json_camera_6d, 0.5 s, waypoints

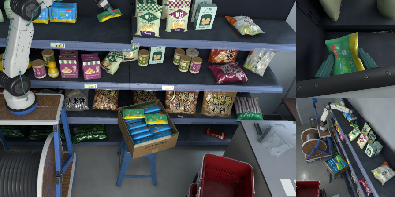R -239 -581 1733, 51 46 73, 33 68 -66, 66. Camera 1656, 9 -71 -70
{"arm": {"position": [-0.239, -0.581, 1.733], "rotation": [0.798, -0.572, -0.190, 0.328, 0.677, -0.658], "gripper": 0.066}}

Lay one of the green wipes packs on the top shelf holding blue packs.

{"arm": {"position": [-0.252, -0.552, 1.803], "rotation": [0.797, -0.574, -0.186, 0.341, 0.683, -0.646], "gripper": 0.065}}
